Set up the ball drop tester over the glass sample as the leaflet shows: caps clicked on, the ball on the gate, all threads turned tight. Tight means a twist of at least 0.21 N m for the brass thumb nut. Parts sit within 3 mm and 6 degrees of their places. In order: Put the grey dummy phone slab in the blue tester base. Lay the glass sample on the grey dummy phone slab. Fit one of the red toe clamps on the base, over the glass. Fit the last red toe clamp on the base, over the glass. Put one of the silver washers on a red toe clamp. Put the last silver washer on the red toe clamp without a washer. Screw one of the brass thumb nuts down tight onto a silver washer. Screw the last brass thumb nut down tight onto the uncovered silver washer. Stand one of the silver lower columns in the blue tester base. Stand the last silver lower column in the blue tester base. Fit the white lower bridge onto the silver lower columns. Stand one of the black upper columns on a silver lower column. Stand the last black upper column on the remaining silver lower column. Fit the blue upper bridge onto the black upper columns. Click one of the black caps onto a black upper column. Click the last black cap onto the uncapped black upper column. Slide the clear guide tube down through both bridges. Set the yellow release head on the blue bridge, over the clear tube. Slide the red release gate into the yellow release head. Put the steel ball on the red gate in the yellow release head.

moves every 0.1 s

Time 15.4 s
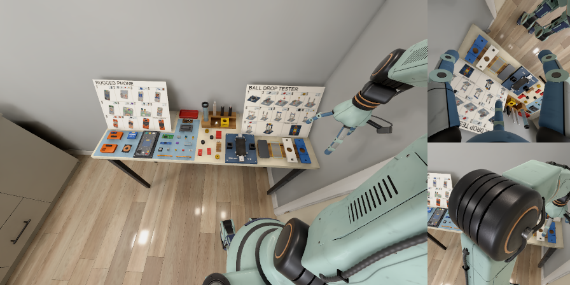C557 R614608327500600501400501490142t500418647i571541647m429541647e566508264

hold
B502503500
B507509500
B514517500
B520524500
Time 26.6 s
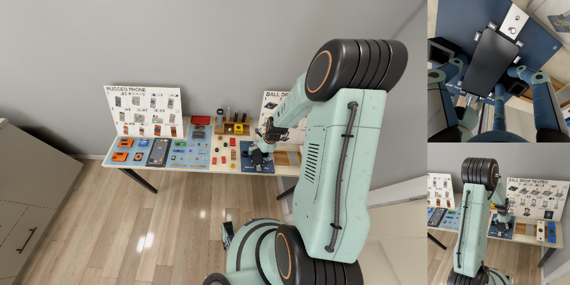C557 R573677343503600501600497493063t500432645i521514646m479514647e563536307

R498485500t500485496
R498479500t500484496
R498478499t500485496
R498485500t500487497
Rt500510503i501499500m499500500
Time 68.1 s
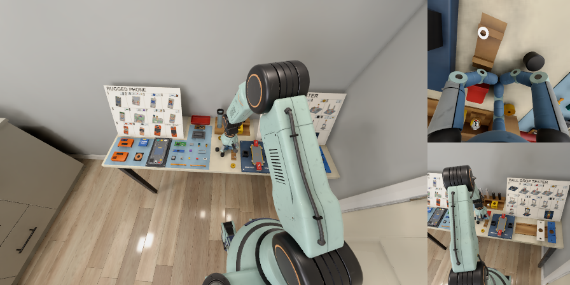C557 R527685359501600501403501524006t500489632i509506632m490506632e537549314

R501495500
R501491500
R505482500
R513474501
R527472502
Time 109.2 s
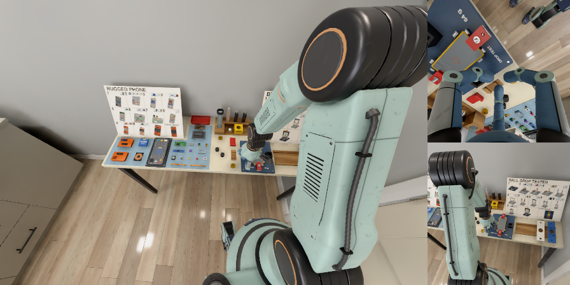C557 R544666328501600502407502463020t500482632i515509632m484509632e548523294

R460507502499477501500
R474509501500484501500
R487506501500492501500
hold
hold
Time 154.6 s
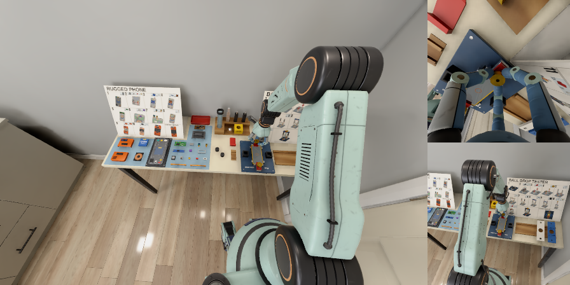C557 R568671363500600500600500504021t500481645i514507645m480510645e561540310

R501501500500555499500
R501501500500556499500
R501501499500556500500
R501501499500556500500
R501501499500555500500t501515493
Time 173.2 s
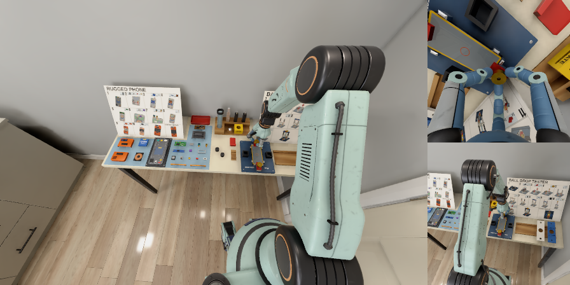C557 R568671362500600501488499599026t500479645i518511645m482510645e561539310

R500500501500442500500
R500500500500443500500t500502500
R500500500500443500500
R500500500500447500500
R500500500500467500500t500502499
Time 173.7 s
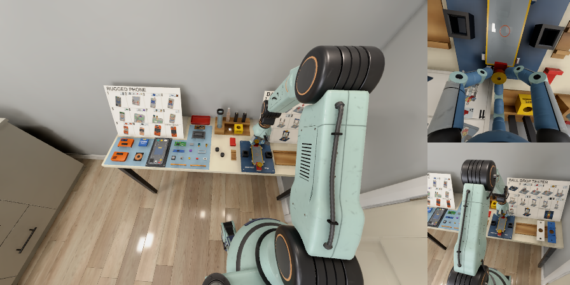C557 R568671362500600500407500537025t500479645i518511645m483510645e561540310

R499500500500489500500i499498500m501500499
R499500500500498500500
hold
R500500500t500500501i499499500m501500500
Rt500506498i491495496m508495496
Rt500512495i484491492m516491492
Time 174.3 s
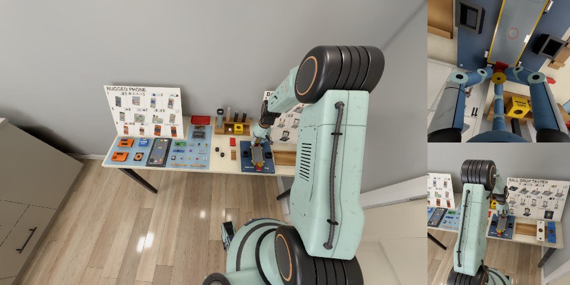C557 R568671362500600500404500528024t500479645i517510645m483510645e561539310

Rt500514493i482490490m518490490
R500500500500504500500t500513494i484490491
R500500500500524500500m516491491
R500500500500545500500
R500500499500555500500t500514493i482491489m516489490
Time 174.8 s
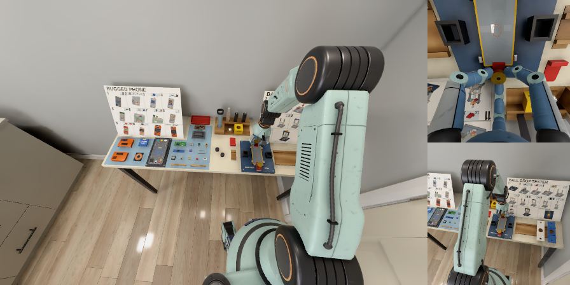C557 R568671362500600501426500568021t500480645i517509645m485510644e561540310

R500500499500557500500t500516492i479489487m519487488
R500500500500557500500t500518490i477488485m522486486
R500500500500557500500t500519490i476487485m523486485
R500499500500557500500
R499499500500557500500m522485485
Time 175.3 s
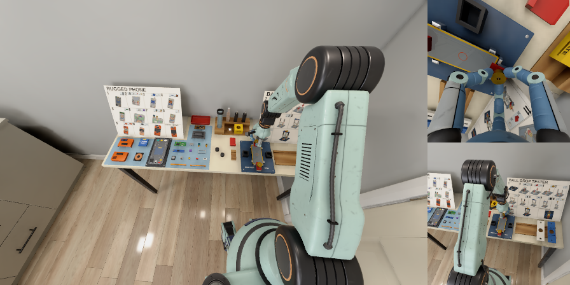C557 R568671362500600501525499597021t500481645i516509645m485509644e561540310

R499500500500558500500
R499500500500556500500
R499499500500551500500
R499499500500544500500
R499499500500537500500
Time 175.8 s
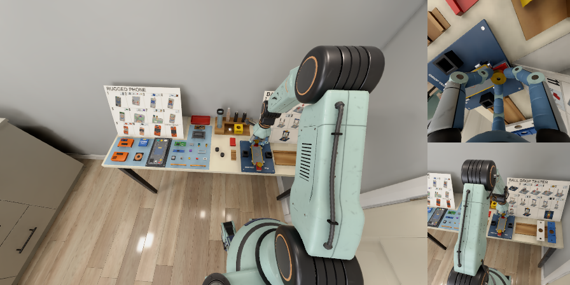C557 R568671362500600500590500543021t500481645i516509645m484509644e561540310

R499499501500531500500
R499499501500529500500
R499499501500528500500
R500499501500528500500
R500499501500528500500
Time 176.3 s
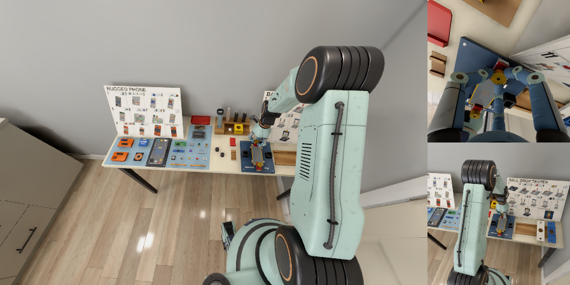C557 R568671362500600500599500488021t500481645i516509645m484509644e561540310

R499499501500529499500
R499499501500529499500
R500499501501528500500
R500499501501526500500
R500499501500516500500
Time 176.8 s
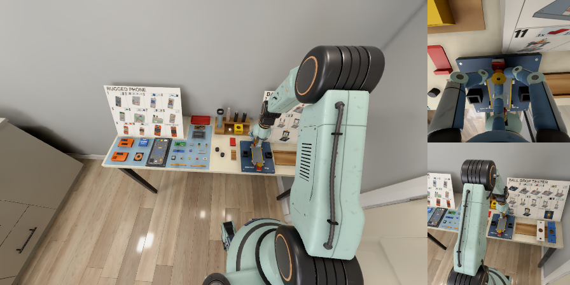C557 R568671362500600501579500439021t500481645i516509645m484509644e561539310

hold
hold
R500499501500511500500
R500499501500521500500
R500499501500525500500
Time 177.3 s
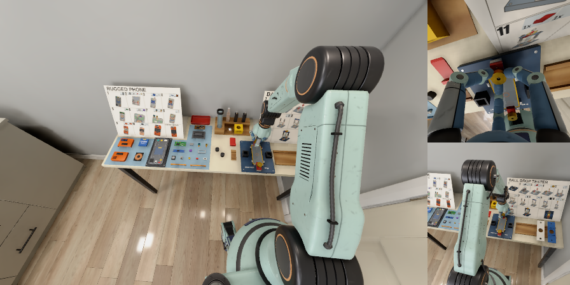C557 R568671362500600500561500421021t500481645i516509645m484509644e561540310

R500499501500524500500
R500499501501514500500
R500499501501505500500
hold
hold
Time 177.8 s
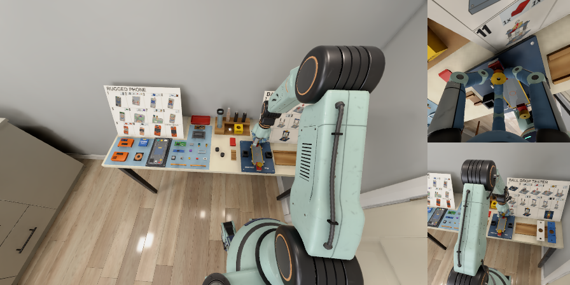C557 R568671362500600501545501411021t500481645i516509645m484509644e561539310

R500499501500510499500
R500499501500521499500
R500499501500525500500
R500499501500523500500
R500499501500514500500
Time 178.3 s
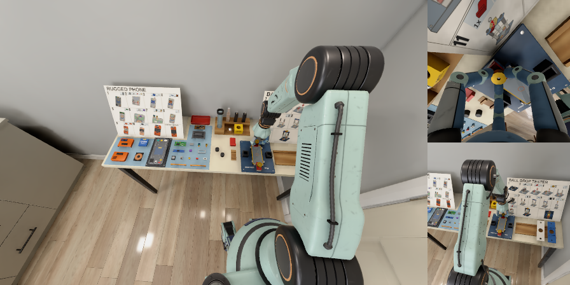C557 R568671362500600500511500401021t500481645i516509645m485509644e561540310

R500499501500505500500
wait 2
Rt500510495i487493493m512492493
Rt500499500i499500500m501500500
R500499501500487500500t500499500i501501500m499501500
R500500500500465500500t500499500
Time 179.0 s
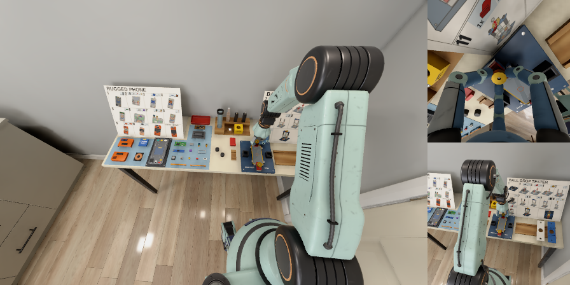C557 R568671362500600500524500403025t500480645i518512645m482511645e561540310

R500500500500450500500
R500500500500446500500
R500500500500445501500i499498500
R500500500500445501500
R501500500500445500500i499498499m502499499
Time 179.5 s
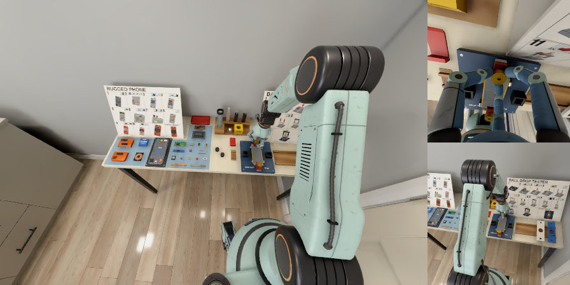C557 R568671362500600500592500461026t500479645i518511646m482511645e561540310

R500500500500445500500i499498499m503499499
R500500500500445500500i499498499
R500500500500446501500
R500500500500444501500m503499499
R500500501500445500500
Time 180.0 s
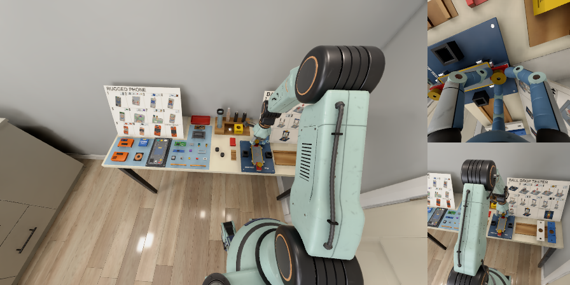C557 R568671362500600500580500560025t500479645i518510645m482510645e561539310

R500500500500446500500m504499499
R500500500500445500500i498498499m504500499
R500500500500445500500t500501500
R499500500500444500500
R499500500500445500500t500502499m504500499
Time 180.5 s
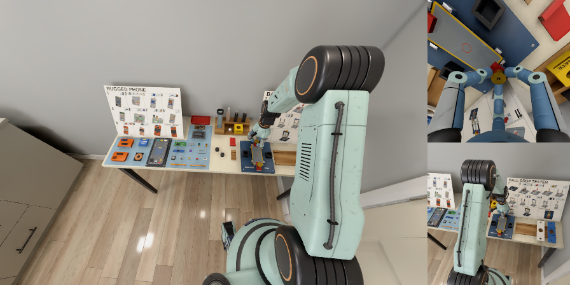C557 R568671362500600501479499598025t500479645i518510645m483510645e561539310

R500500500500444500500
R500500500500444500500
R500500500500445500500m504500498
R500500500500445500500m504500498
R500500500500445500500t500502499
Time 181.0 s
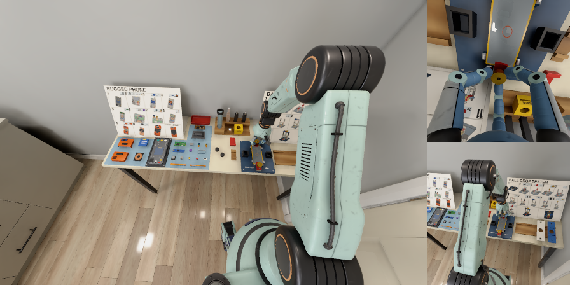C557 R568671362500600501405500530024t500479645i518510645m483510645e561539310

R500500500500444500500
R500500500500445500500i497498499
R500500500500445500500m504499499
R500500500500445500500
R500500500500445500500
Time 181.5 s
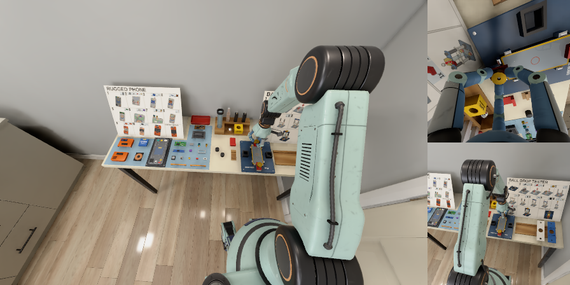C557 R568671362500600501426500432024t500480644i518510645m483510645e561539310

R500500500500445500500
R500500500500458500500i497498498
R500500500500479500500
Ri496498498
hold
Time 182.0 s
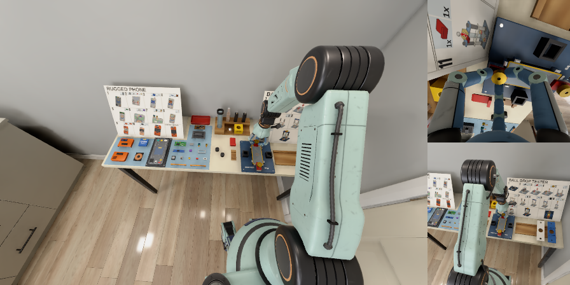C557 R568671362500600500467500405024t500480644i518510645m483510645e561540310

hold
Rt500504499i493496497m508495497
Rt500512495i483490491m517490491
Rt500519491i475486484m525485484
Rt500518491m524486484
R500500500500512500500m524487484
R500500500500533500500i477486485
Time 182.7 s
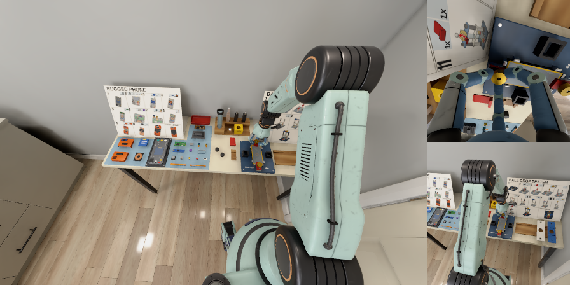C557 R568671362500600500460500408021t500481644i517509644m485509644e561539310

R500500500500548500500i476487485
R501500500500552500500t500515492i478489487m520487487
R501500500500540500500t500517491i475488485m522486485
R500500500500520500500
hold
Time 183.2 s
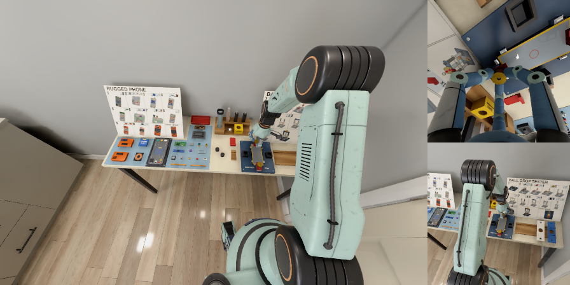C557 R568671362500600501409500458021t500481644i517508644m485510644e561539310

Rt500512494i481492490m516489490
Rt500511495i483493491m515490491
R500500500500506500500
R500500500500516500500
R500500500500523500500
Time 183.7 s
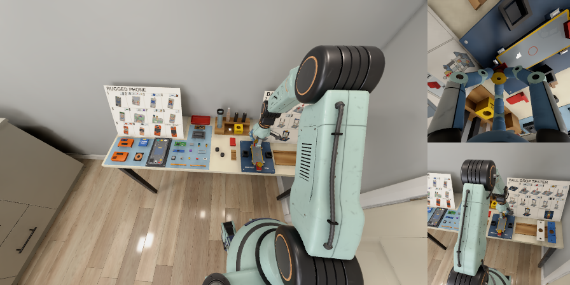C557 R568671362500600501406500465021t500481645i517509644m485509644e561539310

R500500500499526500500
R500500500499527500500
R500500500500527500500
R500500500500526500500
R500500500500526500500
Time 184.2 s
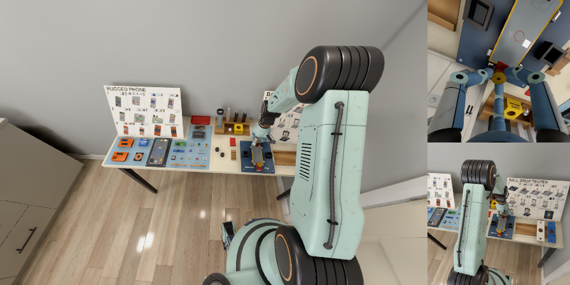C557 R568671362500600500402500518021t500481645i517509644m485509644e561540310

R500500500500520500500
R500500500500509500500
hold
hold
R500500500500511500500
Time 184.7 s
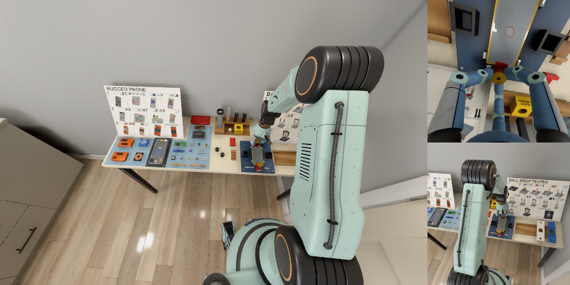C557 R568671362500600500407500536021t500481645i517509644m485509644e561540310

R500500500500522500500
R500500500500526500500
R500500500500526500500
R500500500500526500500
R500500500500526500500t500512494i482494491m514490491
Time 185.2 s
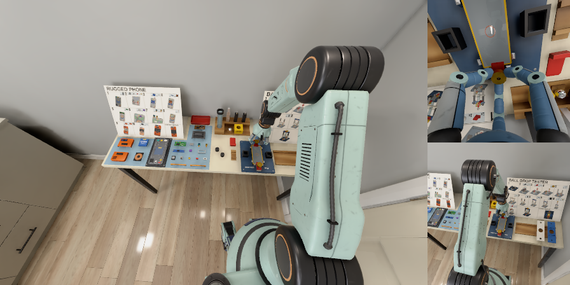C557 R568671362500600500429500570021t500481645i517509644m485509644e561540310

R500500500500526500500
R500500500500525500500
R500500500500515500500
hold
Ri484492491m516491491
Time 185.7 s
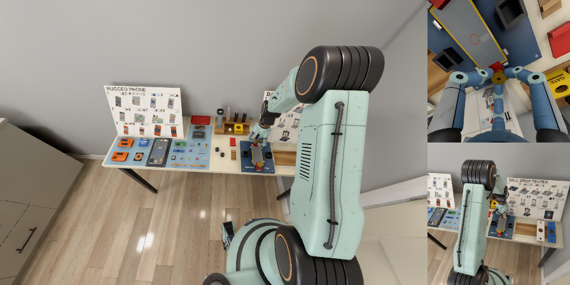C557 R568671362500600500461500592021t500481644i516510644m484509644e561540310

hold
R500500500500502500500
R499500500500511500500
R499500500500521500500
R500500500500525500500
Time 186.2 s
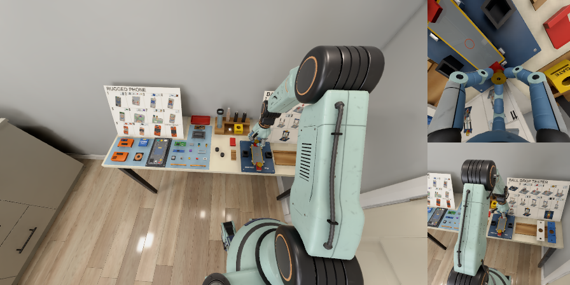C557 R568671362500600500481500598021t500481644i517509644m484509645e561540310

R500500500500526500500t500514493i481491490m518489489
R500500500500526500500
R499500500500526500500
R499500500500526500500
R500500500500524500500t500515492i480491489m520488488
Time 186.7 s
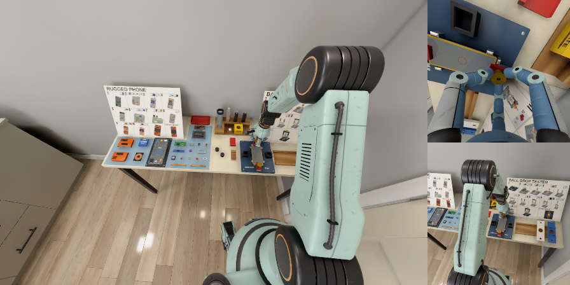C557 R568671362500600500530500595021t500481644i516509644m484509644e561540310

R500500500500515500500t500517491i477489487m522487486
Rt500518490i476488485m523486485
hold
R499500500500500500500
Rt500512494i482492491m517490491
Ri483492491
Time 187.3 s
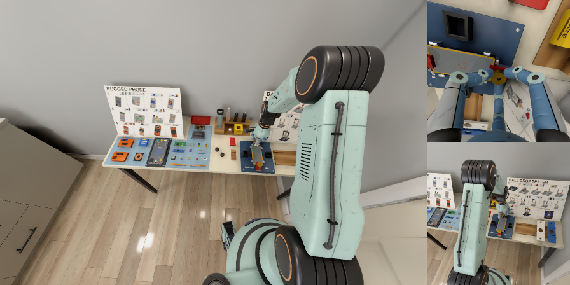C557 R568671362500600500539500592021t500481644i516509644m484509645e561540310

R500500501500502500500t500516492i479489488m521487487
R500500501500511500500t500517491i478488486m523487485
R500500500500521500500t500518490i476488485m524486484
R500500500500525500500
R500500501500526500500
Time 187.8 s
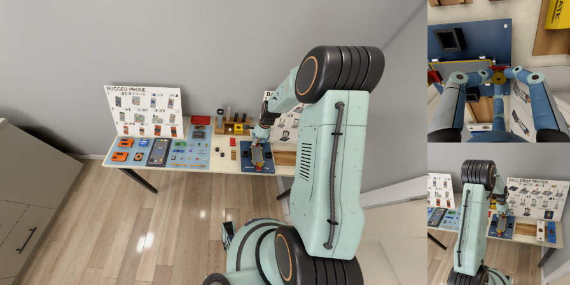C557 R568671362500600500565500576021t500481644i516509644m484509645e561540310

R500500501500526500500t500515492i479490488m521488487
R500499500500526500500t500512494i483492491m517490490
R500500500500526500500t500515493i480491489m520489488
R500500501500525500500t500516492i479490488m521488487
R500500501500515500500
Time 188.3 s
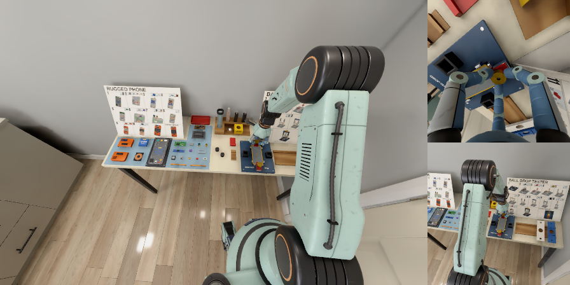C557 R568671362500600500592500538021t500481644i516509645m484509645e561540310

R500500501500505500500t500517491i477489486m522487485
Rt500518490i476488485m524486484
hold
R500500500500501500500
R500500500500510500500
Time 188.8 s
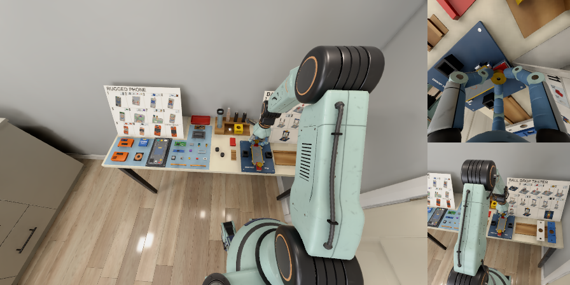C557 R568671362500600500594500533021t500481644i516509644m484509645e561540310

R500500501500521500500
R500499501500525500500t500513494i483492491m518490490
R500499500500526500500
R500500500500526500500t500515493i480490489m520489488
R500500501500526500500t500516491i479490487m521488486
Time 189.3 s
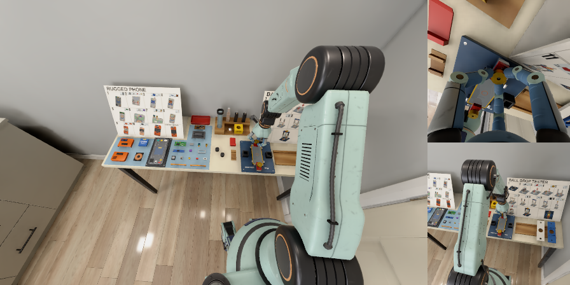C557 R568671362500600500599500486021t500481644i516509645m484509645e561540310

R500500501500526500500t500514493i481491490m519489489
R500500501500524500500t500513494i483492491m518490490
R500500501500515500500t500515492i480490488m520488487
Rt500517491i477489486m523487485
Rt500518490i476488485m524486484
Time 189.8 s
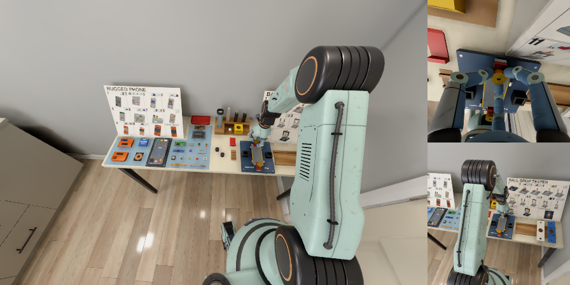C557 R568671362500600500591500459021t500481644i516509645m484510645e561540310

hold
R500500500500502500500
R500499500500511500500
R500499501500520500500
R500500501500525500500t500512494i482492490m517489490
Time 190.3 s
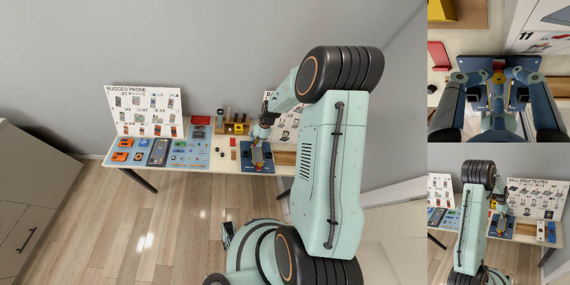C557 R568671362500600500580500440021t500482644i516509645m484510645e561540310

R500500501500526500500
R500500500500526500500t500514493i479491488m520488487
R500500500500527499500t500516491i477489486m523486485
R500500501500527499500t500515492i478490487m521487486
R500499501500524500500t500511495i483493491m515490491
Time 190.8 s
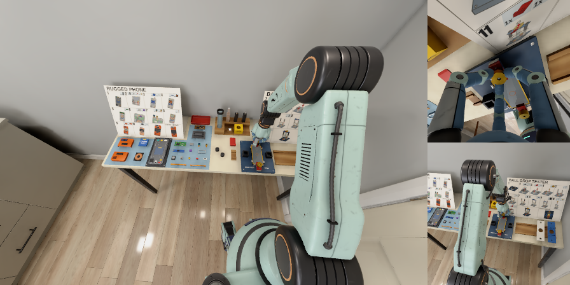C557 R568671362500600500542500409021t500482644i517509645m485510645e561540310

R500499500500515500500t500512494i482493490m517488489
Rt500514493i478491488m519486488
Rt500516491i476490485m521485485
Rt500517491i474490484m523484484
hold
Rm522484484
hold
R501499501
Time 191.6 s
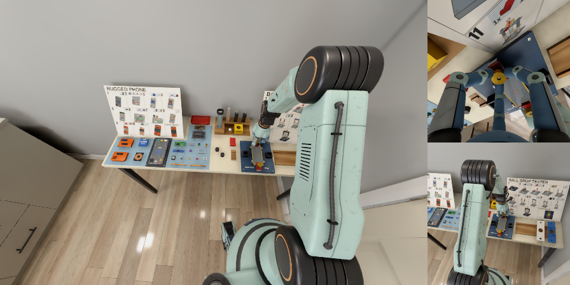C557 R568671362500600500535500406021t500482644i517509645m485510645e561540310

hold
hold
Rt500509496i486495493m512491493
Rt500501500i500499500m501500500
R501499500500488500500t500499500i501500500m499501500
R500499500500465500500
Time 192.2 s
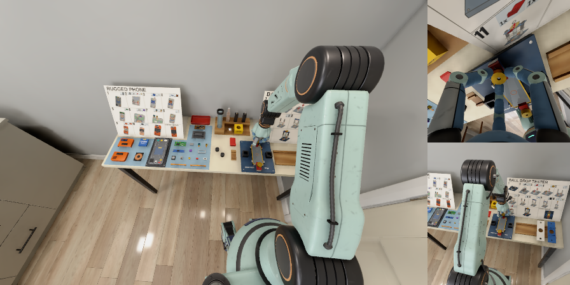C557 R568671362500600500548500412025t500480645i518510645m482511646e561540310

R500500500500449501500
R500500500500444501500
R500500500500443500500m502499499
R500500500500444500500m503499499
R500500500500443501500
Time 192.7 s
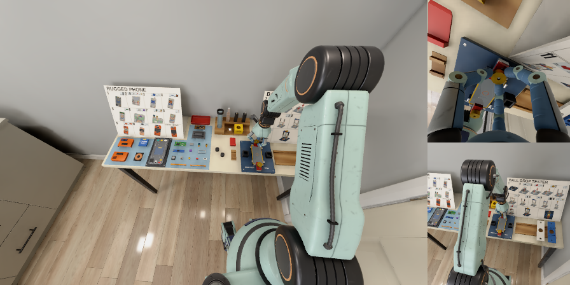C557 R568671362500600500600500499025t500480645i518510645m482511645e561539310

R501500500500443501500
R501500500500444500500i499499499m504499499
R500500500500443500500t500502499
R500500500500443500500i499500500
R500500500500443501500m504499499
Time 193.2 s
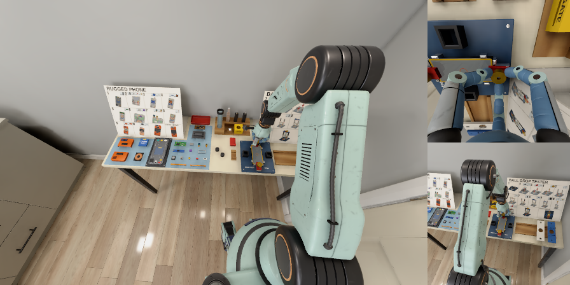C557 R568671362500600500548500588025t500479644i518510645m483510645e561539310

R500500501500444501500i499499500
R500500501500444500500t500503499
R500500500500443500500
R500500500500442500500i499498499m504500498
R500500500500444500500
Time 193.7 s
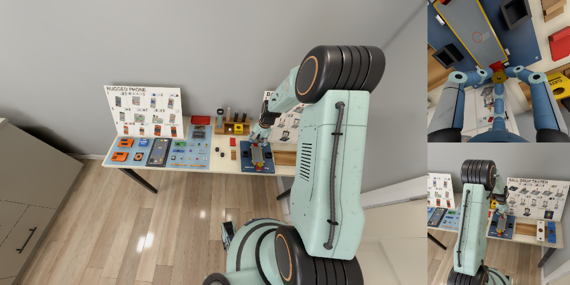C557 R568671362500600500455500589024t500480644i518511645m484510645e561539310

R499500500500444500500i498497499
R499500500500443500500
R500500500500443500500m504500499
R500500500500442500500
R500500500500443500500
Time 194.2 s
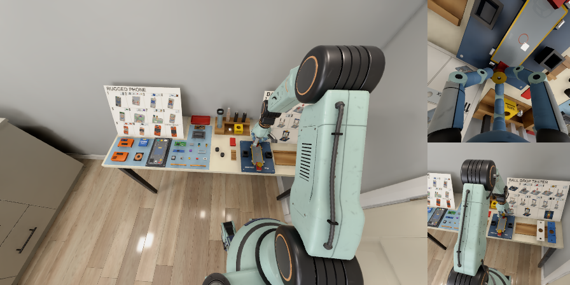C557 R568671362500600501400500492024t500480644i518510645m484511645e561539310

R500500500500444500500
R500500500500444500500t500503498i497496498
R500500500500443500500
R500500500500442500500
R500500500500456500500
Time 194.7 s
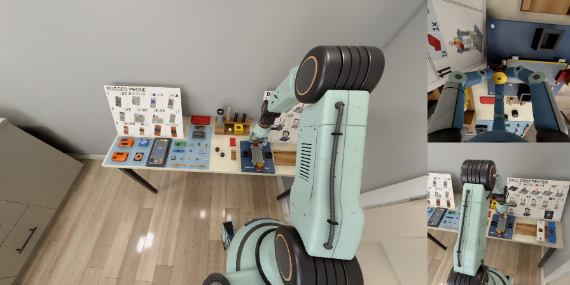C557 R568671362500600500457500410024t500481644i518510645m484511645e561539310

R500500500500479500500t500502499i497496498
Ri497496498m504499498
Ri496495498
R501500500t500502500
Ri492495497m507494497
Rt500510496i482490491m517489491
Rt500518491i475486484m525485483
Rm525486484
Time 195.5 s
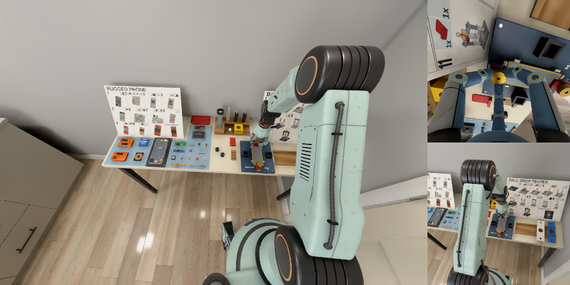C557 R568671362500600500467500406021t500481644i516509645m484509645e561539310

R500500501500512500500
R500500500500533500500
R500500500500547500500
R501500500500552500500
R501500500500541500500
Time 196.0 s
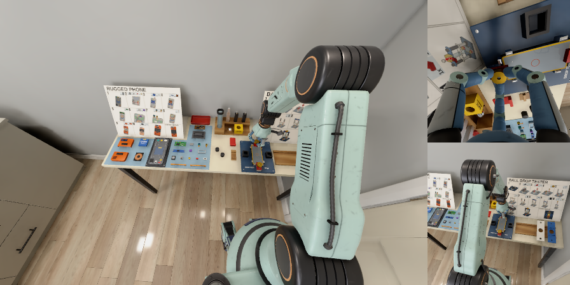C557 R568671362500600501418500443021t500482644i518507645m486511644e561539310

R501500500500520500500
Ri474490484m521484485
hold
hold
R500500500500511500500
